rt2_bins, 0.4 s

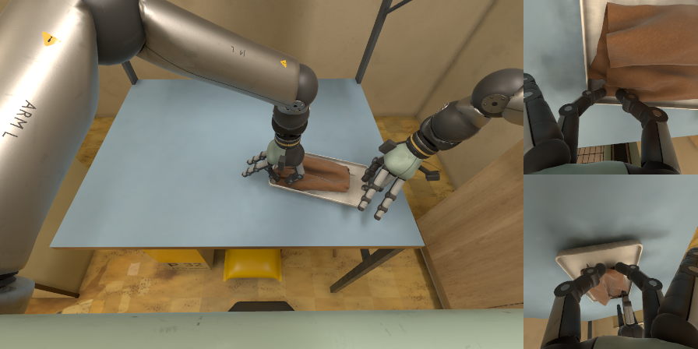R 466 -285 49, 2 39 -92, -95 30 11, 12, tips 0 -16 145, 23 102 129, 0 14 147, -23 101 131. L 497 -64 23, -5 1 -100, -29 -96 1, 13, tips 0 16 145, 23 -103 129, 0 -14 147, -23 -102 129. Base. Camera 127 -4 575, 57 0 -82, -1 -100 0

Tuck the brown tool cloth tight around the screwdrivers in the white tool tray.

0 128 128 128 128 128 128 230 128 128 128 128 128 128 128 128 128 128 128 128 128 128 131 128 128 128 231 128 127 128 128 128 128 128 128 128 128 128 128 128 128 128
